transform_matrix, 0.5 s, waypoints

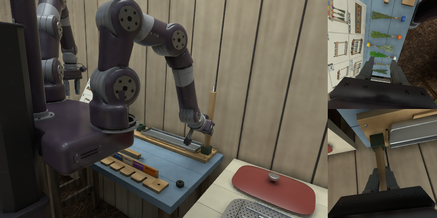R 526 -267 948, 84 0 -54, 0 100 0, 21. L 295 420 1050, 0 -1 -100, -100 0 0, 46. Base. Camera -296 -601 1277, 79 56 -26, 59 -81 5
right matrix: -0.540 -0.002 0.842 0.526 -0.002 1.000 0.001 -0.267 -0.842 -0.001 -0.540 0.948; gripper: 0.021
left matrix: -0.002 -1.000 -0.001 0.295 -1.000 0.002 -0.006 0.420 0.006 0.001 -1.000 1.050; gripper: 0.046
base: 0.000 0.000 0.000

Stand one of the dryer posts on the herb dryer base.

right matrix: -0.539 -0.011 0.842 0.526 -0.007 1.000 0.008 -0.267 -0.842 -0.001 -0.539 0.921; gripper: 0.015
left matrix: -0.002 -1.000 -0.001 0.295 -1.000 0.002 -0.007 0.420 0.007 0.001 -1.000 1.050
